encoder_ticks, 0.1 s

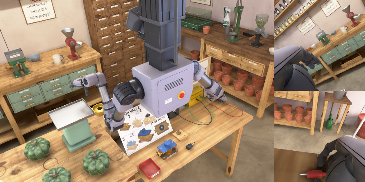R joints -10 43 40 15 -22 111, 224 -786 779, 41 1 -91, -25 -96 -12, 13, tips 15 27 109, 23 66 109, 5 43 75, -11 40 66, -27 38 59. L joints 23 3 132 -9 -97 8, 518 315 1221, 35 7 -93, -91 -22 -36, 96, tips 15 12 123, 26 -105 124, 5 -106 125, -16 -106 122, -40 -102 103. Torso joints 576. Base. Camera -861 670 2066, 72 -42 -55, -54 -84 -8
1929,2537,2503,2221,1801,3313,13,15,27,109,23,66,109,5,43,75,-11,40,66,-27,38,59,2307,2079,3547,1948,939,2140,96,15,12,123,26,-105,124,5,-106,125,-16,-106,122,-40,-102,103,576,0,0,2048

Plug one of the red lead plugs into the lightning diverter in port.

1940,2531,2487,2212,1808,3312,13,16,26,108,22,66,109,5,43,75,-12,40,66,-27,38,59,2307,2081,3548,1950,939,2142,96,15,12,123,26,-105,124,5,-106,125,-16,-106,122,-40,-102,103,576,0,0,2048
